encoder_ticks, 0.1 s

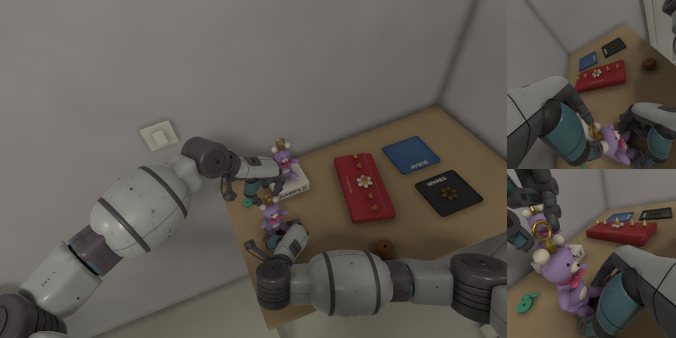R joints 71 -8 -91 94 -7 -108 152, 565 352 18, 55 45 -71, 64 -77 1, 38, tips 23 18 153, 22 99 155, 9 55 79. L joints 87 82 -69 115 99 -54 -23, 597 376 165, -2 1 -100, -64 77 2, 19, tips 21 -30 153, 23 -86 155, 9 -55 93. Torso joints 485. Base. Camera 128 224 872, 61 22 -76, 15 -98 -16
2853,1954,1009,3114,1965,820,3782,38,23,18,153,22,99,155,9,55,79,3036,2984,1263,3354,3176,1436,1785,19,21,-30,153,23,-86,155,9,-55,93,485,0,0,2048

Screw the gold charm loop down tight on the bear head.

2852,1954,1010,3113,1965,821,3782,24,25,40,150,24,77,152,9,55,79,3027,3009,1262,3417,3000,1479,2082,19,21,-30,153,22,-85,155,9,-55,93,485,0,0,2048
